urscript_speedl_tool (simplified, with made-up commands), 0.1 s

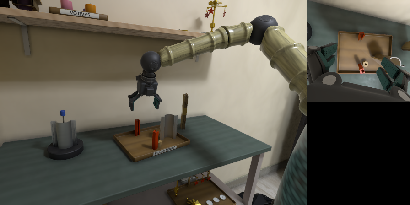R -36 249 800, -11 94 31, 94 0 34, 112. Base. Camera 453, 1 27 96, 100 -5 0

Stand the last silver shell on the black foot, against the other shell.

speedl(in_tool([0.025, 0.225, 0.047, -0.01, 0.07, -0.04]), a=5)
rq_move(0)
set_base([0.000, 0.000, 0.00])
